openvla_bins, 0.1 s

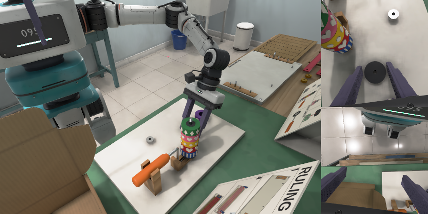R -358 -146 478, 5 78 63, 84 -38 39, 128. L 105 83 706, -25 88 39, -63 -46 63, 55. Base. Camera 549, -5 -78 -63

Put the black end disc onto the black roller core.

128 128 128 128 128 128 255 128 128 128 128 128 128 79 128 128 128
